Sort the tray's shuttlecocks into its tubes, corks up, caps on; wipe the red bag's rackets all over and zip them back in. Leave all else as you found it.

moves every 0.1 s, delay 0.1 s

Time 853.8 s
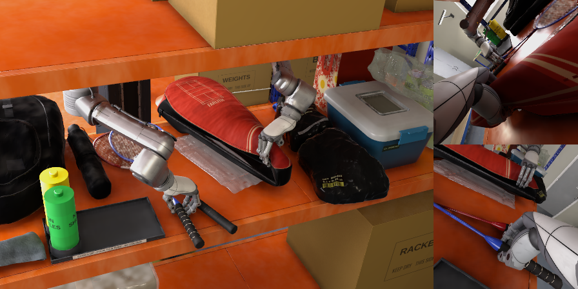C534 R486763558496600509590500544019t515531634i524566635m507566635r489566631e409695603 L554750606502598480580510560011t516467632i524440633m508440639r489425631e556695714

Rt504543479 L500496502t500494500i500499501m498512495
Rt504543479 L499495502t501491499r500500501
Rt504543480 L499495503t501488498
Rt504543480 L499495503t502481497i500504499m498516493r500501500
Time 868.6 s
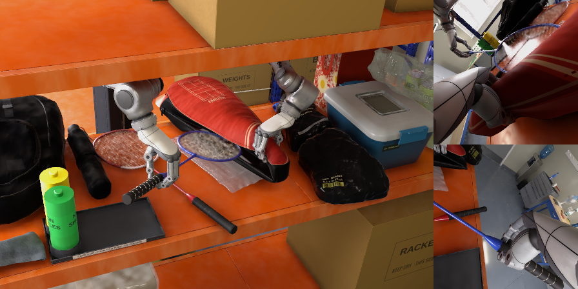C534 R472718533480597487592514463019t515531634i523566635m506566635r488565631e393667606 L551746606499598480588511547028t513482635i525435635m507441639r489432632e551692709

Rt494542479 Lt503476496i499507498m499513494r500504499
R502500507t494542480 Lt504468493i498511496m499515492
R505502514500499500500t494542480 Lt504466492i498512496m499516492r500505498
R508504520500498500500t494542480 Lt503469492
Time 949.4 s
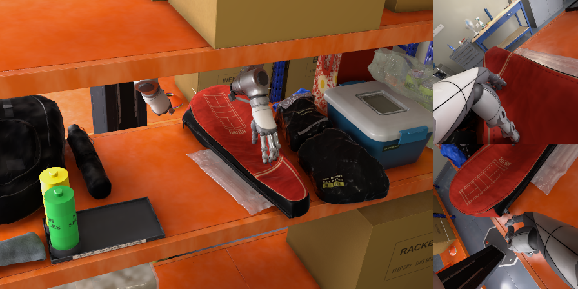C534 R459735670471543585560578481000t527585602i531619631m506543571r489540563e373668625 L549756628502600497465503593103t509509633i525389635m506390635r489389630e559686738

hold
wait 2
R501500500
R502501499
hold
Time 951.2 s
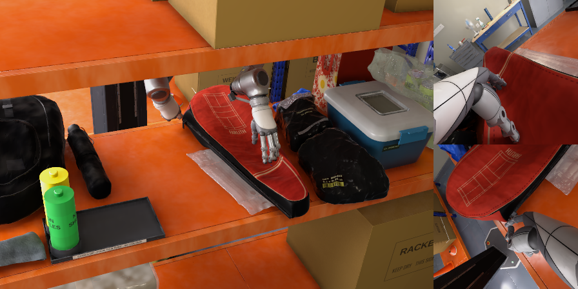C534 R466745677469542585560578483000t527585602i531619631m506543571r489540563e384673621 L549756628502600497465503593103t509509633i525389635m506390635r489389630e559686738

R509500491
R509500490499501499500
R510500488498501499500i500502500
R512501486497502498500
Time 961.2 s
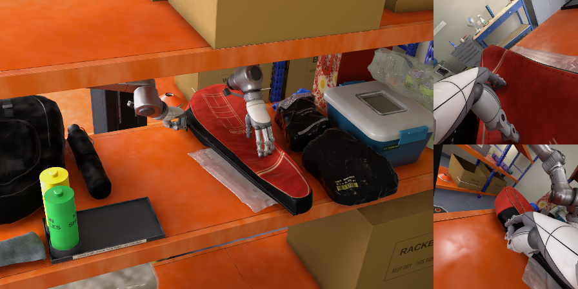C534 R476759651514599507563486576000t527585602i532618631m506543571r489540563e374685622 L545757638502600498462502592104t509510633i525386634m506386635r489385631e564685745

Ri498500500 Lm501501500
R502499500500501500500 Li501504501r497503501
R506499496500502500500 Lm501501501
R509500491500503501500
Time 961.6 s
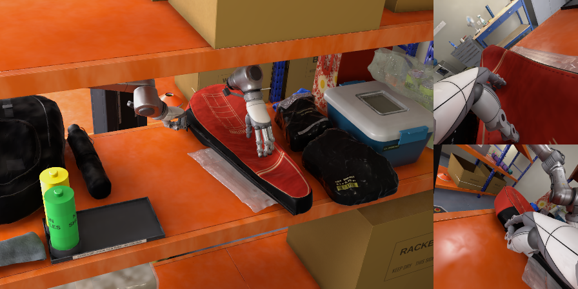C534 R476759650514599507564485576000t527585602i531617631m506543571r489540563e373685622 L545757638502600498462502592104t509510633i525387634m506386635r489385631e564685745

R511500489500504501500i499502500 Lm501501501
R512500487500505500500 Li501504502r497504501
R514500484500506500500i499503499e509500498 Li501506502m502502501
R515501482500507501500
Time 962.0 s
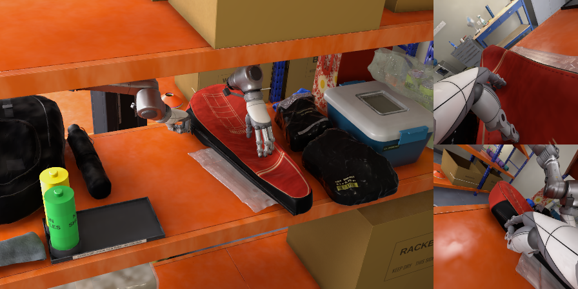C534 R480759645514599507568485572000t527585602i531617632m506543571r489540563e376686621 L545757638502600498462503592104t509510633i525388635m506386635r489385631e564685745

R516500480500508501500 Li500506502r497504501
R516500480500509501500i498504499 Li500506502m501501500
R516500480500509500500
R515501481500508500500i498504498 Lm500501500
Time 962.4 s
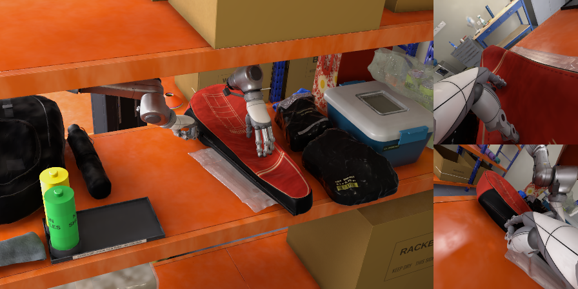C534 R486759636513599506576486564000t527585602i531617632m506543571r489540563e379687620 L545757638502600498462503593104t509510633i525389635m508387636r488386631e564685746

R514500482500507500500i499504498 Li501505501
R513500484500507501500
R509500490i499505498 Li501504501m499501500
R503500497500502500500 Li501502501
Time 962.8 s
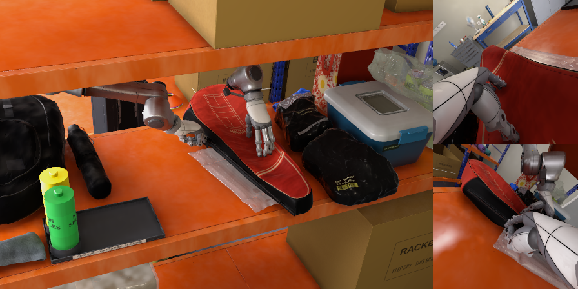C534 R491759628513599506581486556000t527585602i531618631m506543571r489540563e383688620 L545757638502600498462503593104t509510633i524391636m507387635r488386631e564685746

hold
Li501500500
Lm499500500r498504502
Ri500504499 Li502500500
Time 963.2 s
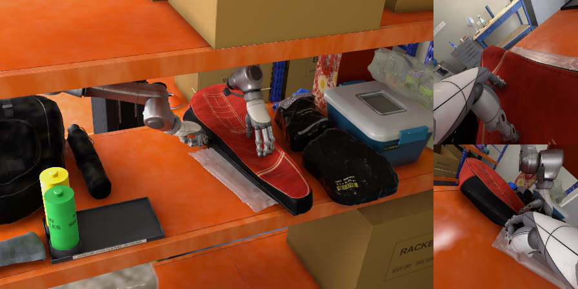C534 R492759628514599506582486556000t527585602i531619631m506543571r489540563e383688620 L545757638502600498462503593104t509510633i524390636m507387635r488386631e564685746

Li502499500
Lr499504501
R502499500500501500500 Li502499500
R508500492500504500500e507500499 Li502499500
R514500483500507501500e512501498 Li502499500r499505502
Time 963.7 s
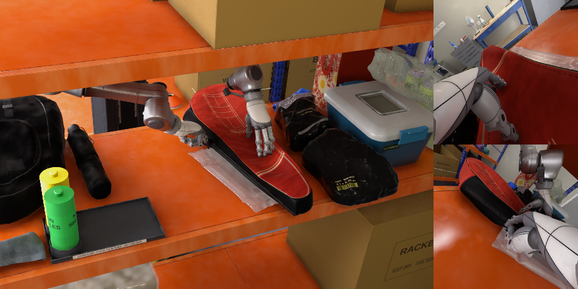C534 R492759628514599506582486556000t527585602i532620631m506543571r489540563e383688620 L545757638502600498462503593104t509509633i525389635m506387635r488385631e564685746

R519500477501509501500e515502497 Li502499500
R521500476501511500500e516502498 Li502499500m499500500r499506502
R521500474500512500500 Li502500500
R520500474500511501500i498502499 Lm500501500
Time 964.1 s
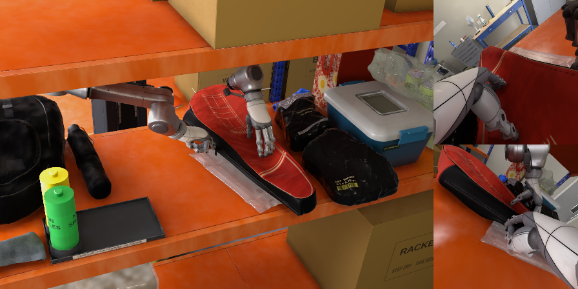C534 R498760618514599506588485545000t527585602i532620631m506543571r489540563e389689619 L546757638501600498462502592104t509508633i525387635m506386635r488385631e564685746

R520500474501511500500i498502499
R520500475501511500500 Lr499506502
R521500475501513500500i497501499 Lr499507502
R522501475502514500500i496500499e523501500 Lr499506501
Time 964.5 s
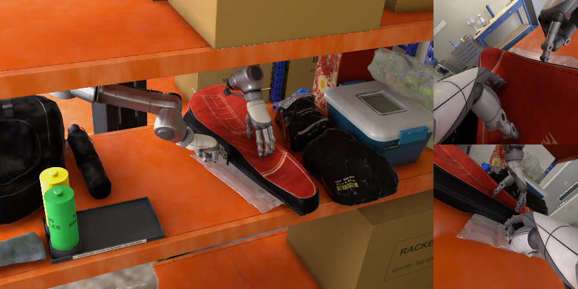C534 R506760607513599505594486531000t527585602i533620631m506543571r489540563e396691618 L546757638501600498461502592103t509506634i525386634m506387635r488386631e564685746

R523500476503515500500i496500500 Lm501501500
R523500474504516501500i494501500
R523501476504516501500i497499501 Li502502501
R523501474503516500500i495501500 Lr501505501
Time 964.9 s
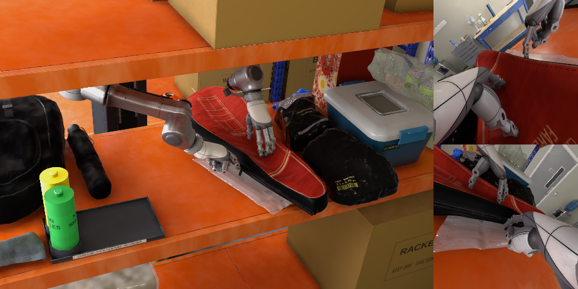C534 R515760597514599508598485512000t527585602i535618631m506543571r489540563e405692618 L546757638501600498461502592099t510501635i525386634m506387635r487387631e564685745

R523502477504515500500
R522501477504515500500i502500500 Li502502501r502503501
R522501478503514500500e530504506
R521501480503513499500e529504507 Li502503501
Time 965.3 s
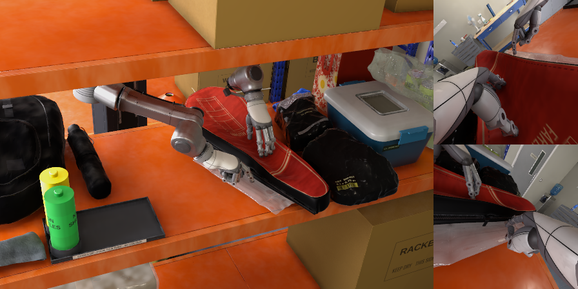C534 R524761585516598512598485489000t527585602i530619631m506543571r489540563e415694619 L546757638501600498461502592099t510502635i525386634m506387635r488388631e564685745

R521501482504512497500e528508508 Lr501502501
R520502482504512497500
R518503484503510497500 Lr501501501
R515502488503508498500 Lm500499501
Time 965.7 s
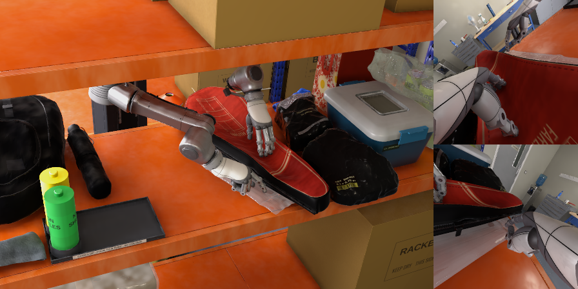C534 R533762576521597515594484470000t527585602i531619631m506543571r489540563e427696622 L546757638501600498461502592098t510502634i525387635m507387635r489388631e564685745

R508502494501505499500 Lr500500501
R503500499
Li502503501
Lr500499499
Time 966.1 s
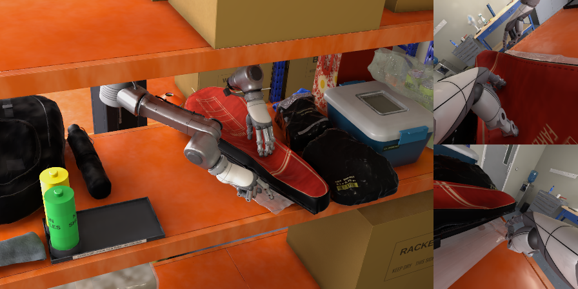C534 R537762572524596515591483463000t527585602i531619631m506543571r489540563e432698624 L546757638501600498461502592098t510502635i525387635m506387636r489388632e564685745

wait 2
Li502503500m501499499r499499500
Li502502500r499498500
hold
Li502501500
Li502500499m500499500r499497499
Li502499499
R494497503500501500500 Li502498499
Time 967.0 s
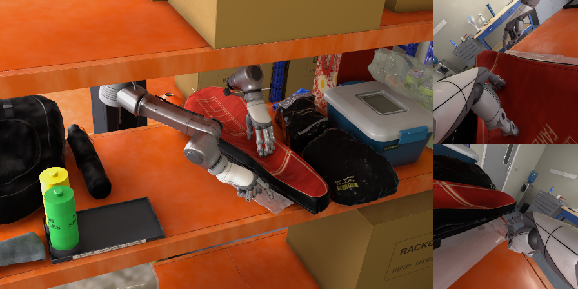C534 R537762572524596515591483463000t527585602i531619631m506543571r489540563e432698624 L546757638501600498461502592098t510502635i525387634m507387635r489388631e564685745

R483494505500502500500 Li502498499
R472490505500503500500 Li502497499r499497500
R466489506500503500500e461479489 Li502497498m500500501
R464490510500500500500e462479491 Li503497498
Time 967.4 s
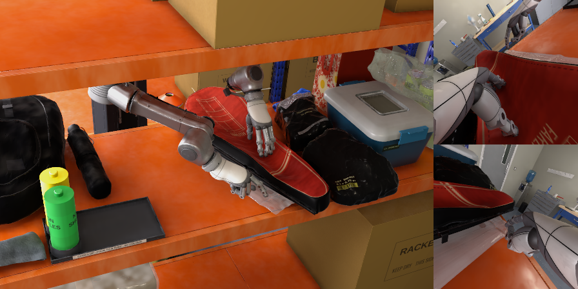C534 R531760574525596514590483460000t527585602i531619631m506543571r489540563e423694620 L546757638501600498461502592099t510501635i525386634m507386635r489387631e564685745

R466492517498495500500 Li503497498
R469494524497490501500 L496509506502502501500i503496498
R471496529495486501500 L491509510502505501500i503496498
R473497532494483501500 L487509514502508502500i503496498r499500500
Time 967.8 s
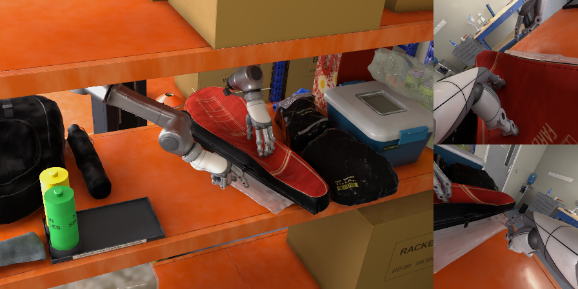C534 R516757580524596513592482466000t527585602i531619631m506543571r489540563e406685618 L545757639501600498461502592099t510500635i525385634m506385635r489385631e564685746

R473497534494482502500e474498500 L484509516501509502500i503497498m501503501
R474497533495482502500e477497501 L485509516501509501500m501504501
R474498533495482502500e479498501 L485509516502509501500i503496498r499501500
R474499533494482502500e479497502 L486509515502508502500m501504501r499502501
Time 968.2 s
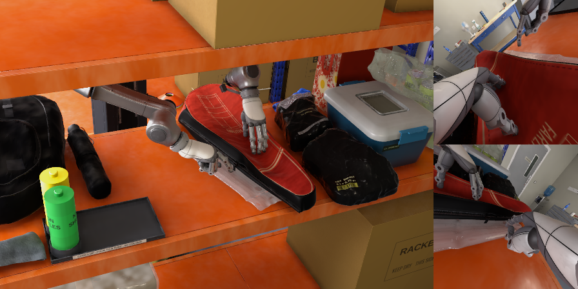C534 R505756594519598509598482491000t527585602i531619631m506543571r489540563e393683618 L540757644501600498470503595099t510500635i525385634m506385635r488385631e567685749

R474498533494482502500 L486509514502508502500i504495497
R476499530495483502500 L489509512502507502500m501505500
R480498525496486501500 L493509508
R487499517498490501500 L496510505502502501500i503494497r500502500
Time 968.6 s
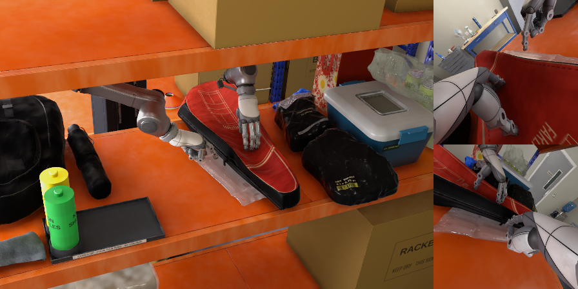C534 R494756607515599504597485516000t527585602i531619631m506543571r489540563e383681620 L536757648501600498479502598099t510501635i525385634m506385635r488385631e568684752

R495499508 L498509504i503494497m501504501
Li503494497r500503501
Lr500503501
Li503493496
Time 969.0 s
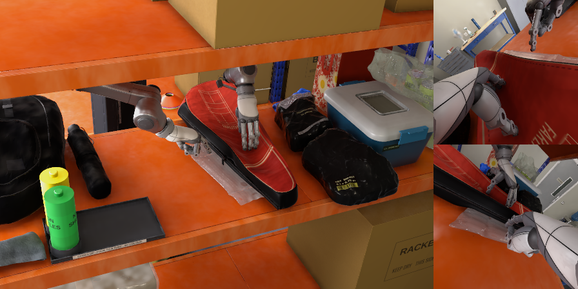C534 R491756611514599504596486525000t527585602i531619631m506543571r489540563e380681621 L536757648501600498480502598098t510501635i525385634m507387635r489385631e568684753

hold
Li503493496m500503501r500504501
R501499500
hold
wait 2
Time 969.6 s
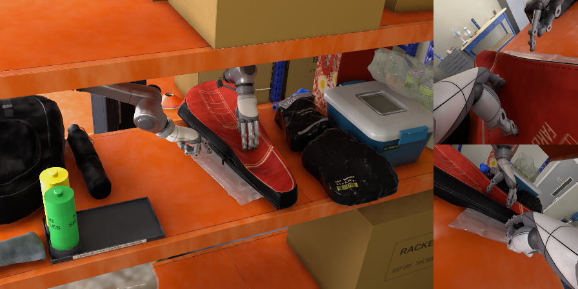C534 R491756611514599504596486525000t527585602i531619631m506543571r489540563e380681621 L536757648501600498480502598099t510501635i526383633m506387635r489386631e568684753

L498496504t499506499i502494497e498491497
L498483504t499510498i502489493m500498499r500500499e499481500
L497473504t498514495i502485488m501493496r500494496e498476500
L494470506501499501500t498515493i499490491m501486492r500490494
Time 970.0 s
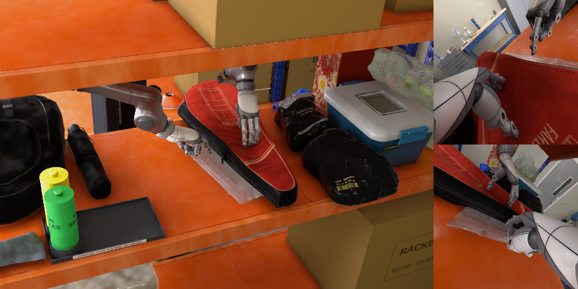C534 R491756611514599504596486525000t527585602i531619631m506543571r489540563e380681621 L535752649501600499480501598104t509505634i527377630m506388635r489387630e568680753

L484475512500493501500i498500499m501486492r500490495
L472483520500487500500i497505504m500489494
L464492526501483500500i498506504m500498499
L462498526500483500500t500502499i499503502m500502502e493500486
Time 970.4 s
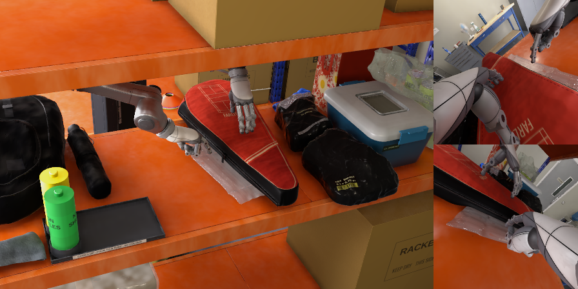C534 R491756611514599504596486525000t527585602i531619631m506543571r489540563e380681621 L528743655500600499467501595104t508518628i525374627m507372626r488376625e568673754

L468509521500486500500e493504485
L479518515501491500500t500502499
L490526508501495500500m500501501
L496529504t500502500
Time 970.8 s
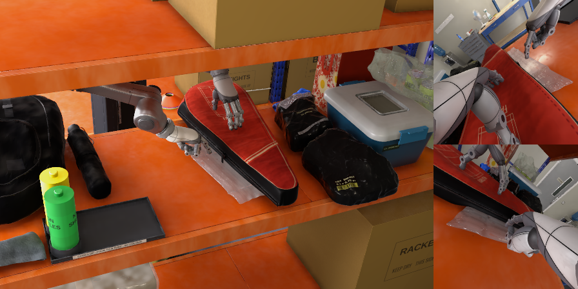C534 R491756611514599504596486525000t527585602i531619631m506543571r489540563e380681621 L517747662500600500451500587104t508520627i525376628m507374628r489375625e565675749

L499529503m499502501
L499525502i500502501
L499517502
R500500501 Lt500501499i501502501m499503500
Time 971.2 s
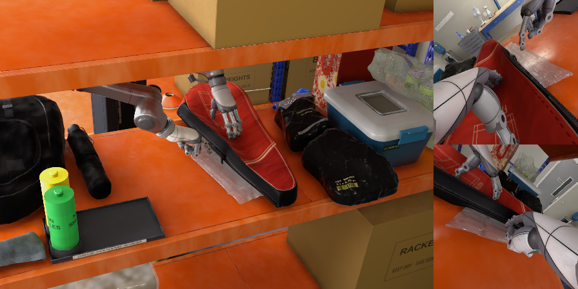C534 R491755611514599504596486525000t527585602i531619631m506543571r489540563e380681621 L517757663500600500450501587104t508521627i524375627m507375629r489375625e565683747

L500506503
Li501503501
R501500502 L500505502i501503502
R504503504 L501503502i501504502m500501501
R507506507 L502501503t500502500r500501500
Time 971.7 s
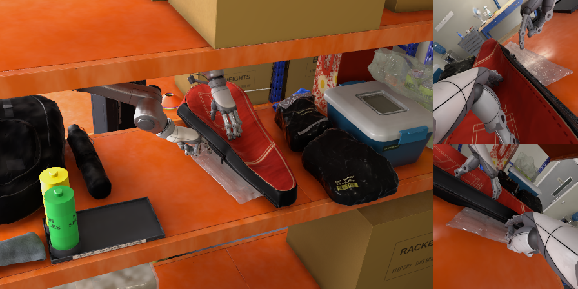C534 R491756611514599504596486525000t527585602i531619631m506543571r489540563e380681621 L517757663500600500450501587104t508520627i524374627m506376628r489375624e565684747

R509507509 L503499504i501505502
R508507509 L503499504
R505504506e507499499 L502501504i501504502
Re506499499 Lm500499500
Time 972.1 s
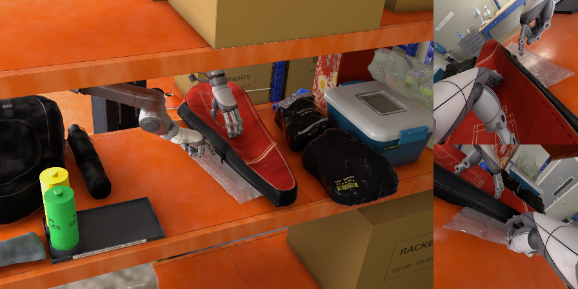C534 R494759613513599504596486525000t527585602i531619631m506543571r489540563e383683620 L518756663500600499450501587104t507521627i525376628m506378629r489376624e566683748

hold
Lm500498499
R501499502
R504500504 Lm500497499
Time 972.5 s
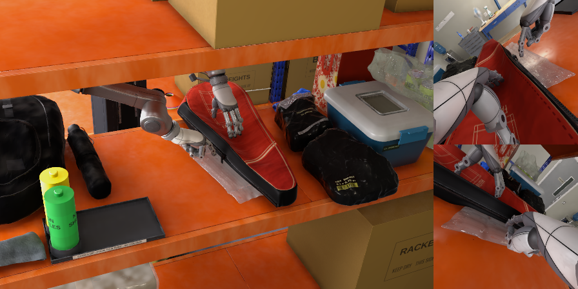C534 R495759614514599504596486525000t527585602i531619631m506543571r489540563e384682620 L518756663500600499450501587104t507522627i525376628m507377629r489376624e566683748

R507501505
R508501505500501500500 Lm500499500r500499500
R509501504500502500500 Li500503501m500501500
R508501500500503500500
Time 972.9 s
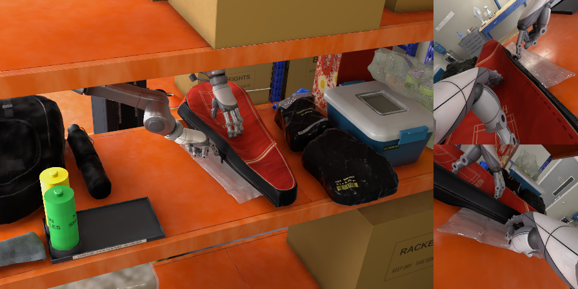C534 R498760615514599504596486524000t527585602i531619631m506543571r489540563e386682619 L518756663500600499450501587104t507522627i525376628m507375628r489376624e566683748

R507500495501504500500 Lr499500500
R507499492501505500500
R507499492501505500500
R507499492501505500500i499500500
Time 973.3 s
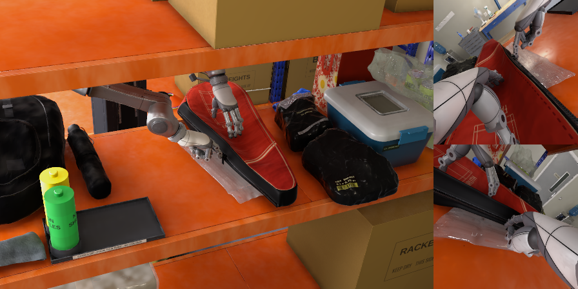C534 R501760612514599505597486518000t527585602i532618631m506543571r489540563e389683619 L518755663500600499450501587104t507522627i525376628m507376628r489375624e566683748

R507499492501505500500 Li499503501
R507500492501505501500i499501500
R507500493501505501500 Lr499500501
Lt500501499
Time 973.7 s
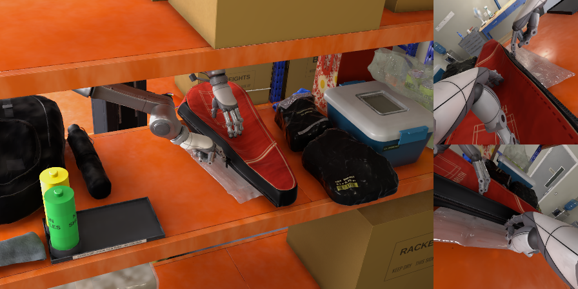C534 R503761608513599506598486511000t527585602i532618631m506543571r489540563e391684619 L518755663500600499450501587104t507522627i525376628m507376628r489375624e566683748

hold
Ri498502499
hold
R501499499500501500500
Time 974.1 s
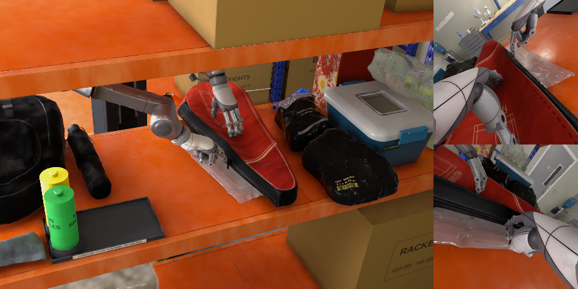C534 R504761608513599506599486510000t527585602i532618631m506543571r489540563e392684618 L518755663500600499450501587104t508521627i524376628m507376628r488375625e566683748

R505499495501504500500 Li501504502r500501500
R510500490502507500500
R512500488502508500500
R512500488502508500500e513500500 Lr500501500
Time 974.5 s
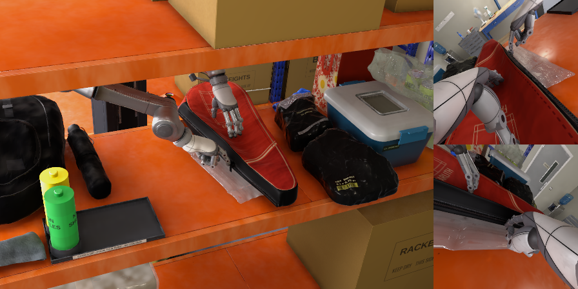C534 R506761605514599507599486503000t527585602i531618631m506543571r489540563e394685618 L518755663500600499450501587104t508521627i525376628m507376628r489375625e566683748

R512500487502508500500i498502500
R513499487502508500500 Lr500501500
R513500487502508500500
R512500487502509499500i499503499 Lt500502500m499500501
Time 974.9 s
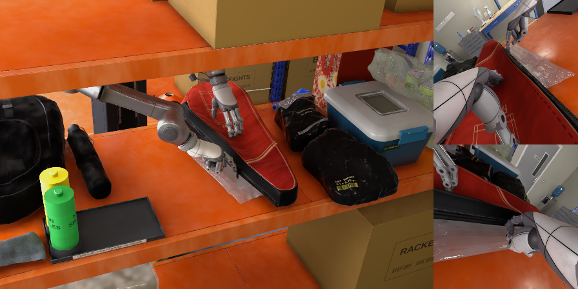C534 R511761599515598510599486492000t527585602i530618632m506543571r489540563e399685618 L518755663500600499450501587104t508521627i525376628m507376628r489375624e566683748

R512500488502509499500i499502499 Li500504502
R512500488502508499500i500502499
R512499488502507499500
R510499490501507500500i500503498
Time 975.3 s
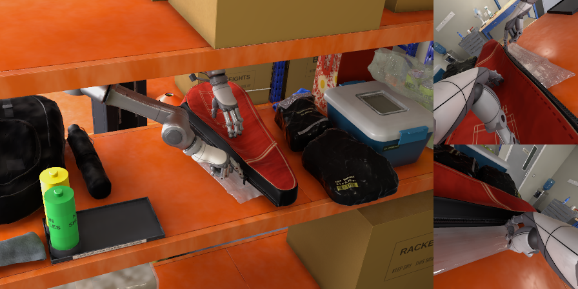C534 R516761593517598511597485480000t527585602i531619631m506543571r489540563e403687618 L518755663500600499450501587104t507522627i525377628m507377629r489375624e566683748

R506499494
R503499499500502500500i499502498
Ri499502499 Lm499499499
Ri499501500
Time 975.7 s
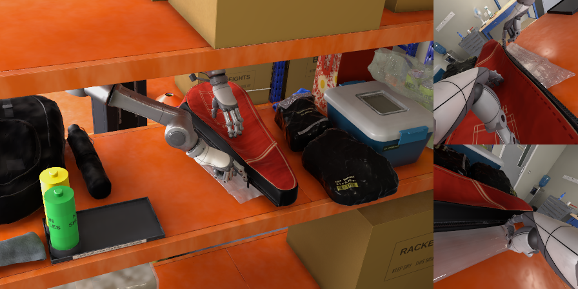C534 R518761590517598512596486475000t527585602i531619630m506543571r489540563e406687618 L518755663500600499450501587104t507522627i525377628m507377629r489375624e566683748

Ri499503500 Li501503501
Ri499501500 Lt500501499m500499500
Ri499502499
R500499501
hold
R501499500 Lm500500501
R506500494500502499500
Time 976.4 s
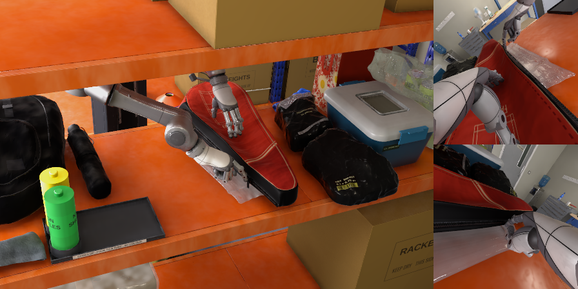C534 R518761590518598511596486475000t527585602i531619631m506543571r489540563e406688618 L518755663500600499450501587104t508521627i525376628m506376628r489375624e566683748

R510500489500504499500i499502500
R512500487501505499500
R513500487501505498500e519505502
R513501486500505498500
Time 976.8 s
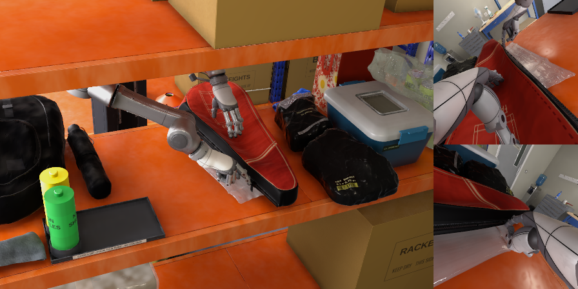C534 R522762586519597512595485471000t527585602i531618631m506543571r489540563e410689618 L518755663500600499450501586104t508521627i525376628m506376629r489376624e566683748

R512500486500505499500
R512500487500505499500i500503499
R512500487500505498500
R512500487500504498500i500503498
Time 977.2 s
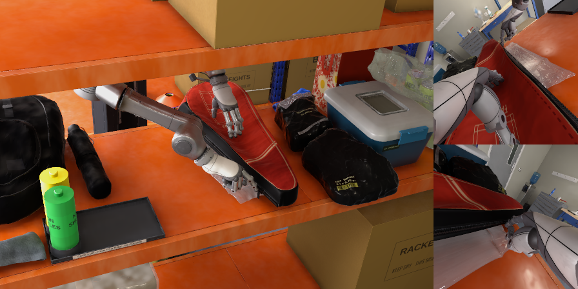C534 R527762580522597511592483465000t527585602i531619632m506543571r489540563e416691619 L518755663500600499450501586104t508521627i525376628m506376629r489376624e566683748

R512500488500504499500
R511500489501505499500 Lm501501500
R511500490501505499500
R510500491500504499500
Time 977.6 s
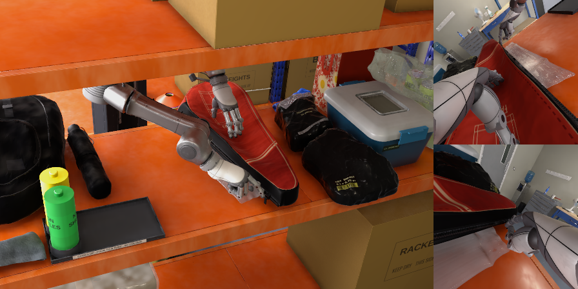C534 R531762574525596511589482459000t527585602i531619631m506543571r489540563e422695620 L518755663501600499450501586104t508521627i525376628m506376629r489376624e566683748

R508500491499503499500 Li500504502
R507500493500503499500
R506500494500503499500
R507499495500502499500 Lt500501500r500499500
